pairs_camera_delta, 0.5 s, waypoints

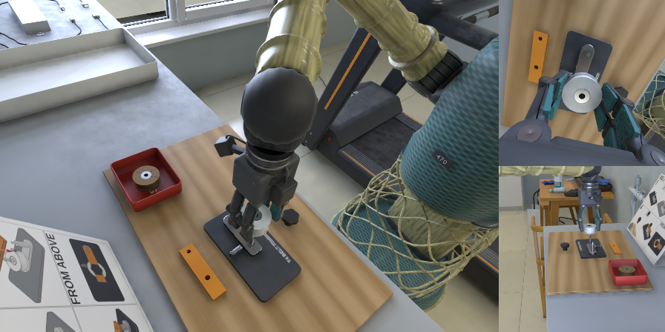R 11 85 515, -10 66 74, 76 -43 48, 53. Camera 1397, 10 -67 -73

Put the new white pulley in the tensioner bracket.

position x=+1 y=+12 z=+0 rotation rx=-0.5 ry=-0.1 rz=+0.1 grip=-10
